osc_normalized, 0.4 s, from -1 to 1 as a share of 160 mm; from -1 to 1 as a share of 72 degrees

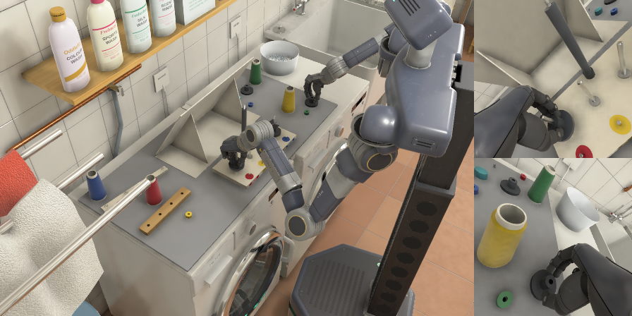R 374 -418 41, -1 0 -100, 72 -69 0, 31, tips 15 24 124, 24 69 125, 6 69 125, -10 41 65, -21 40 59. L 510 75 73, 0 1 -100, -92 40 0, 14, tips 15 -32 125, 24 -62 126, 7 -60 126, -10 -43 56, -22 -42 51. Base. Camera 68 1162 1229, 27 -66 -70, -93 -38 0

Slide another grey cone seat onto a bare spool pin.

[-0.002, 0.002, -0.030, 0.000, 0.000, 0.000, 0.36, 0.000, 0.000, 0.000, 0.000, 0.000, 0.000, 0.000, 0.000, 0.000, 0.000, 0.000, 0.000, 0.000, 0.000, 0.000, 0.002, -0.001, -0.097, 0.000, 0.000, 0.000, 0.99, 0.000, 0.000, 0.000, 0.000, 0.000, 0.000, 0.000, 0.000, 0.000, 0.000, 0.000, 0.000, 0.000, 0.000, 0.000, 0.000, 0.000, 0.000]
